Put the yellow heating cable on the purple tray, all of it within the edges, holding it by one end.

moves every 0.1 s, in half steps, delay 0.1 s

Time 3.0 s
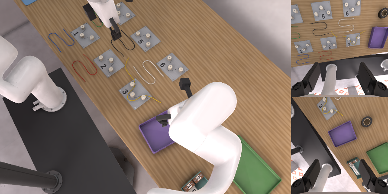C567 R528681307485598513599514508089e486627205 L472676389512599497552491415089e362639385

hold
R502500494 L502504497500502500500
R504500483 L507512493501506498500
R510500468 L520526482501514496500
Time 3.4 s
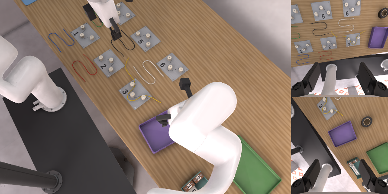C567 R528681306485598513599514508089e486627204 L473676388513599497551491415089e362639385

R515500454 L531542473502522494489
R519500445 L542560461501530491500
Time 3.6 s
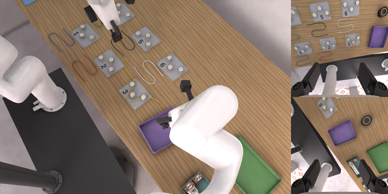C567 R528681304485598513599514508089e486628203 L474678387513599497549491413089e362640385

R518500442 L549570454504534488479e514502522
R518500442 L554576450505538486500e520502524
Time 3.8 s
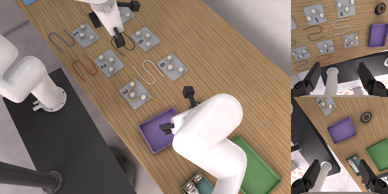C567 R531681298485598513599514508089e484629198 L479684383516599496538490408073e364639388

R518500442 L555578448505540486489e528498522
R518500442 L557578447503540485500
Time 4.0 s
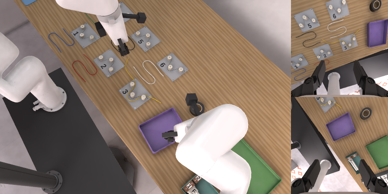C567 R532681292485598513599514508089e483630195 L484692379519598496525491404066e367639390

R517500444 L555578448503540485487
R517500441 L555578448503538485500
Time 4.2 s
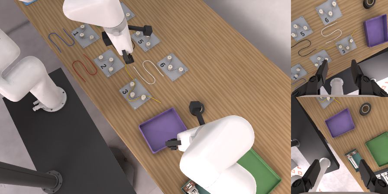C567 R534681287485598513599514508089e482632192 L490699374522597494512491401055e371638391

R519500440 L555578448503540485488
R518500442 L557578447503540485500e565482501
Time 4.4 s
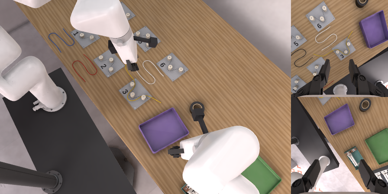C567 R535681283485598513599514508089e481632190 L494704370525597492502492400047e373637391

R517500444 L555578448503540485488
R515500450 L555578448503540485500
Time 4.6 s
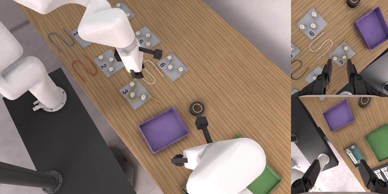C567 R538681276485598513599514508089e479635187 L500714364528595490485493401035e383634390

R511500459 L553582449502540487497
R508500474 L551584455502540487500
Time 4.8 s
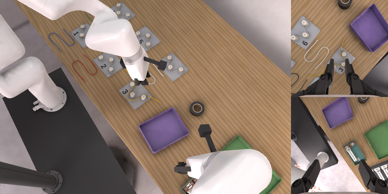C567 R539681271485598514599514508089e477636185 L506721359530595487472495404026e392631388

L549586461501538484500e595492471
L543580469502528487500e592498474
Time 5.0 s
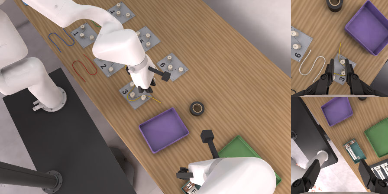C567 R540681269485598513599514508089e477636185 L509727356530594484463496407026e397631386

L536574479501514491500
L527554485
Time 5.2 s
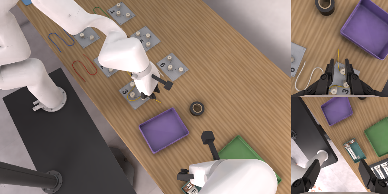C567 R540681269485598513599514508089e477636185 L514737352532593481452499412026e410631383

L517538493501500496500
L511520495
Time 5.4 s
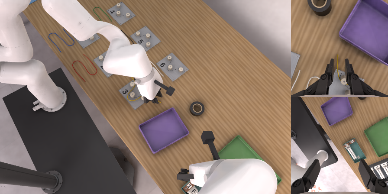C567 R540681269485598513599514508089e477636185 L516741351532593481451499413026e413631382

hold
hold
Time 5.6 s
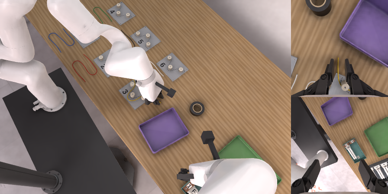C567 R540681269485598513599514508089e477636185 L517744350534592481451500413026e416632382

hold
hold
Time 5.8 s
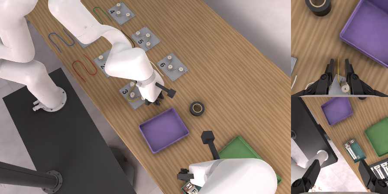C567 R540681269485598513599514508089e477636185 L517744350534592481451500413026e416631381

L502504501
L502508501
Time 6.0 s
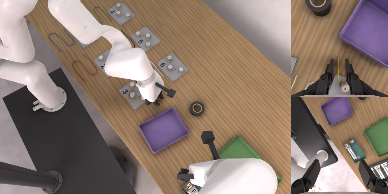C567 R540681269485598513599514508089e477636185 L517744350534592481451500413026e416631381

L503510502
L502510504
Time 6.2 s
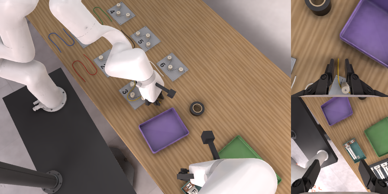C567 R540681269485598513599514508089e477636185 L518745350534592481451500413026e417632382

L503510502
L502510504
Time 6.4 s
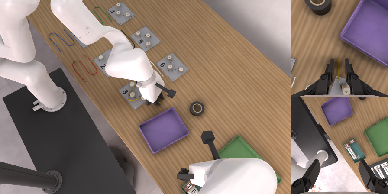C567 R540681269485598513599514508089e477636185 L518746351534592481451500413026e418632382

L502510501
L502510501
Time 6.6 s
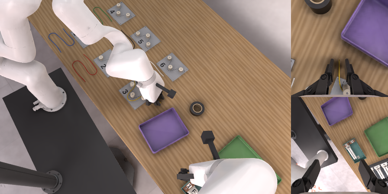C567 R540681269485598513599514508089e477636185 L518747351534592481451500413026e418633382

L500512500
L500502500
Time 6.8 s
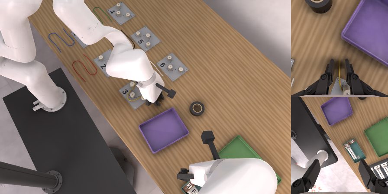C567 R540681269485598513599514508089e477636185 L518747351534592481451500413026e419633382

hold
L500500500
hold
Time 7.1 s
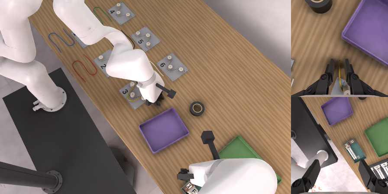C567 R540681269485598513599514508089e477636185 L518747351534592481451500413026e419633382

hold
hold
hold
L500502500
hold
L500500500
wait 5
L500500500500500500474
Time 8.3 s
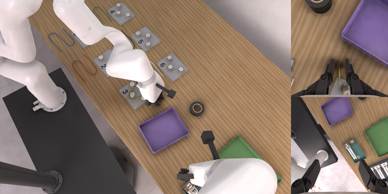C567 R540681269485598513599514508089e477636185 L518747351534592481451500413026e419633382

hold
hold
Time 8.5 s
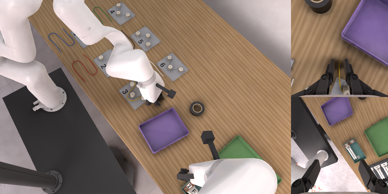C567 R540681269485598513599514508089e477636185 L518747351534592481451500413018e419633382

hold
hold
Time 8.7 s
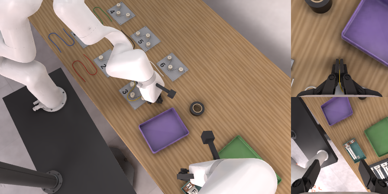C567 R540681269485598513599514508089e477636185 L518747351534592481451500413001e419633382

hold
L496492502
L492482504
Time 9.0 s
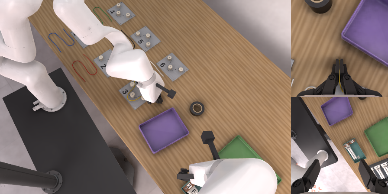C567 R540681269485598513599514508089e477636185 L518747351534592481451500413001e419633382

L483464507
L474448509
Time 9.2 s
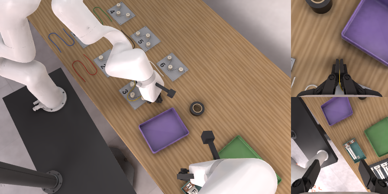C567 R540681269485598513599514508089e477636185 L517745351534592481451500413001e415631382

L468424512499498502500
L462408513e398502538
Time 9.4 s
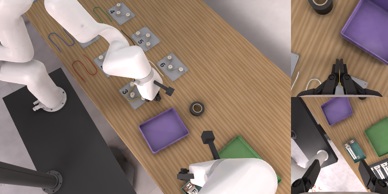C567 R540681269485598513599514508089e477636185 L514740352535592481451501413001e407630382

L459392513499496502500e388514556
L457388516500494500500
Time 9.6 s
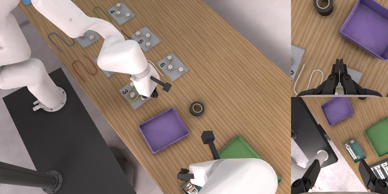C567 R540681269485598513599514508089e477636185 L511731353535592481452500412001e397631387

L461382514500492500500
L462380513500490500500
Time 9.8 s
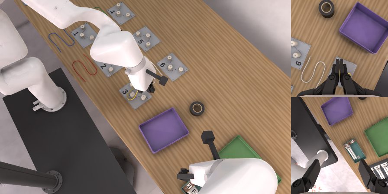C567 R540681269485598513599514508089e477636185 L506720354536592482454500411001e386633391

L464378509499490502500
L465380505499492502500e441530525
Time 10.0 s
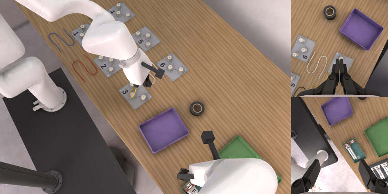C567 R540681269485598513599514508089e477636185 L503709356537591483457501410001e378636393

L470378501500492500500e457524519
L471380497500492500500e470518511
